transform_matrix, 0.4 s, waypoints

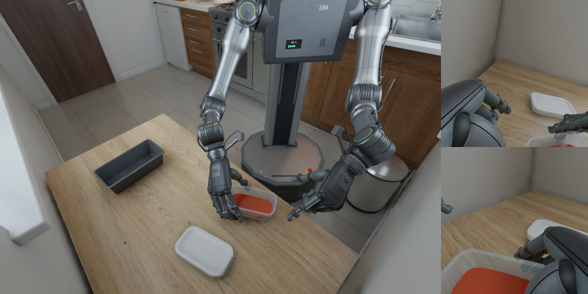R 772 -293 41, 14 53 -84, 97 -26 0, 99, tips 18 -1 148, 25 122 149, 5 110 149, -15 112 145, -33 118 125. L 810 -148 120, -19 -71 -68, -97 26 0, 83, tips 18 13 147, 18 -124 148, 8 -52 88, -12 -48 79, -25 -47 71. Camera 1202 -302 680, -73 -8 -67, -5 100 -7
right matrix: 0.215 0.966 0.140 0.772 0.808 -0.257 0.530 -0.293 0.549 -0.001 -0.836 0.041; gripper: 0.099; thumb: 0.018 -0.001 0.148; index: 0.025 0.122 0.149; middle: 0.005 0.110 0.149; ring: -0.015 0.112 0.145; little: -0.033 0.118 0.125
left matrix: -0.176 -0.966 -0.187 0.810 -0.661 0.257 -0.705 -0.148 0.730 -0.001 -0.684 0.120; gripper: 0.083; thumb: 0.018 0.013 0.147; index: 0.018 -0.124 0.148; middle: 0.008 -0.052 0.088; ring: -0.012 -0.048 0.079; little: -0.025 -0.047 0.071

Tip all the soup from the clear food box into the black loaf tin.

right gripper: 0.096; middle: 0.005 0.101 0.149; ring: -0.015 0.104 0.145; little: -0.033 0.115 0.127
left matrix: -0.177 -0.966 -0.187 0.810 -0.661 0.258 -0.705 -0.148 0.730 -0.001 -0.684 0.121; gripper: 0.082
